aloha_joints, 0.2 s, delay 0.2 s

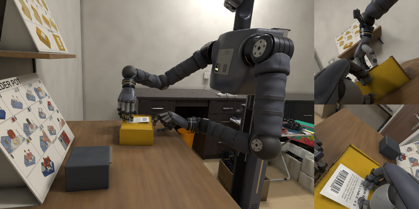R joints 49 27 -51 90 75 -74 -34, 526 -44 864, -3 2 -100, 18 98 1, 24, tips 15 28 123, 21 68 125, 4 67 124, -13 70 122, -27 72 109. L joints 7 20 -77 106 -85 -69 94, 401 -27 822, 84 -12 -53, -52 7 -85, 22, tips 16 -29 124, 24 -65 126, 6 -66 126, -10 -40 66, -21 -39 59. Torso joints 680. Base. Camera 621 859 1133, -23 -95 -22, -97 22 5
[0.122, 0.348, -1.343, 1.845, -1.486, -1.209, 1.645, 0.22, 0.016, -0.029, 0.124, 0.024, -0.065, 0.126, 0.006, -0.066, 0.126, -0.010, -0.040, 0.066, -0.021, -0.039, 0.059, 0.853, 0.463, -0.887, 1.573, 1.304, -1.287, -0.591, 0.25, 0.015, 0.028, 0.123, 0.021, 0.068, 0.125, 0.004, 0.067, 0.124, -0.013, 0.070, 0.122, -0.027, 0.072, 0.109, 0.680, 0.000, 0.000, 0.000]

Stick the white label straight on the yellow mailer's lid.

[0.130, 0.342, -1.335, 1.835, -1.474, -1.200, 1.646, 0.23, 0.015, -0.029, 0.124, 0.024, -0.065, 0.126, 0.007, -0.065, 0.125, -0.010, -0.040, 0.065, -0.021, -0.039, 0.060, 0.841, 0.462, -0.890, 1.557, 1.305, -1.277, -0.608, 0.29, 0.015, 0.026, 0.124, 0.021, 0.069, 0.125, 0.004, 0.069, 0.125, -0.013, 0.070, 0.122, -0.027, 0.072, 0.109, 0.679, 0.000, 0.000, 0.000]
